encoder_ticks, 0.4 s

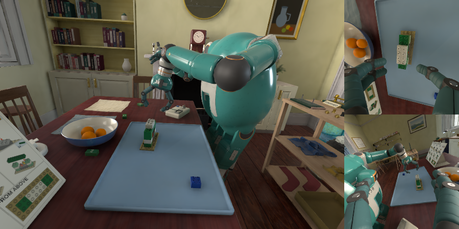R joints 17 49 18 115 130 -79 58, 352 -217 373, 8 99 -11, 95 -11 -28, 126, tips 0 -75 146, 12 74 147, -12 74 147. L joints 68 56 -54 118 69 -91 56, 442 152 183, 25 -5 -97, -93 27 -25, 60, tips 0 39 138, 12 -38 138, -12 -38 138. Torso joints 485. Base. Camera 526 843 427, -22 -90 -37, -98 21 5
2246,2604,2257,3353,3526,1146,2703,126,0,-75,146,12,74,147,-12,74,147,2819,2681,1428,3395,2830,1013,2689,60,0,39,138,12,-38,138,-12,-38,138,485,0,0,2048

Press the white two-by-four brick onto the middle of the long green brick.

2246,2604,2257,3353,3526,1145,2703,126,0,-75,146,12,74,147,-12,74,147,2762,2773,1462,3628,2691,1036,2818,60,0,39,137,12,-39,138,-12,-39,138,485,0,0,2048
